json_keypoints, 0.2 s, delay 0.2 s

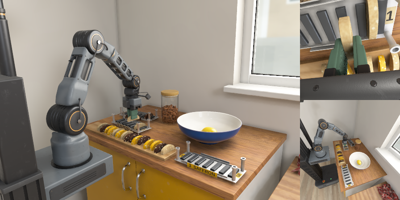R 472 69 971, -1 0 -100, -11 -99 0, 13. Base. Camera -378 -805 1362, 73 64 -24, 65 -76 -3
{"arm": {"points": [473.2, 68.1, 1091.1, 473.3, 85.2, 971.1, 469.7, 51.9, 971.0]}, "base": [0.0, 0.0, 0.000]}

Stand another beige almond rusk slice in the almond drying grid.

{"arm": {"points": [479.2, 60.3, 1063.4, 479.9, 75.5, 943.3, 476.3, 44.4, 943.4]}, "base": [0.1, 0.0, 0.001]}
